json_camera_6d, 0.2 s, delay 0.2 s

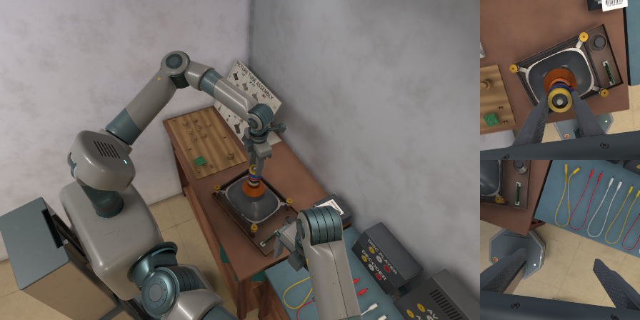R 146 294 758, -2 65 76, 63 60 -50, 128. L 59 31 1133, -2 65 76, 41 70 -59, 43. Base. Camera 1144, 2 -65 -76
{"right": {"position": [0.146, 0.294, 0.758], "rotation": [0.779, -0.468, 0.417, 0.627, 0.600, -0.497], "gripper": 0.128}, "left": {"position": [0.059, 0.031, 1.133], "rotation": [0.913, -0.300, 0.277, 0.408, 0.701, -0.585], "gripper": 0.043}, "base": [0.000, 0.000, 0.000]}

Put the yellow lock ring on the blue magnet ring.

{"right": {"position": [0.147, 0.294, 0.759], "rotation": [0.779, -0.467, 0.418, 0.627, 0.600, -0.497], "gripper": 0.128}, "left": {"position": [0.059, 0.043, 1.148], "rotation": [0.913, -0.298, 0.278, 0.408, 0.700, -0.586], "gripper": 0.035}, "base": [0.000, 0.000, 0.000]}
